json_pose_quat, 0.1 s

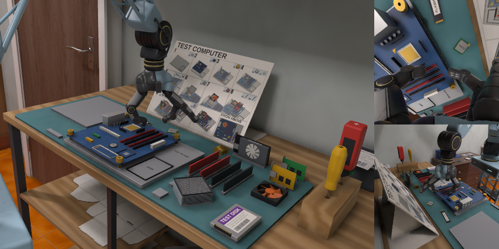R 651 298 65, 5 -2 -100, 94 -34 5, 47, tips 0 -36 158, 30 125 157, 0 34 160, -30 125 157. Base. Camera 79 -598 514, 57 73 -39, 80 -59 8
{"arm": {"position": [0.651, 0.298, 0.065], "rotation": [0.022, 0.818, 0.575, 0.015], "gripper": 0.047, "thumb": [0.000, -0.036, 0.158], "index": [0.030, 0.125, 0.157], "middle": [0.000, 0.034, 0.160], "ring": [-0.030, 0.125, 0.157]}, "base": [0.000, 0.000, 0.000]}

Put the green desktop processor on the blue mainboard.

{"arm": {"position": [0.678, 0.304, 0.060], "rotation": [0.024, 0.892, 0.452, 0.012], "thumb": [0.000, -0.037, 0.158], "ring": [-0.030, 0.125, 0.156]}}
